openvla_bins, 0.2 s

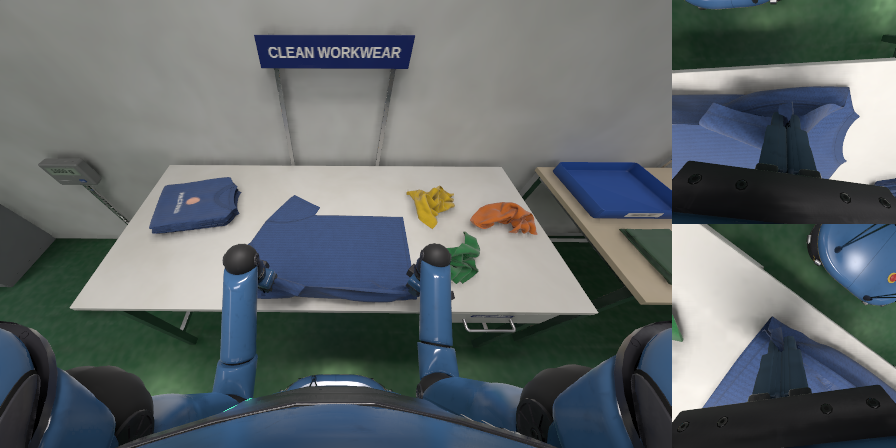R 271 231 818, 0 63 78, -71 55 -45, 4. L -220 197 740, 0 51 86, -97 -21 12, 5. Base. Head 0 52. Camera 1676, 0 -62 -79

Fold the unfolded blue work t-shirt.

129 124 132 127 128 128 17 128 115 141 133 128 128 17 128 128 128 128 128
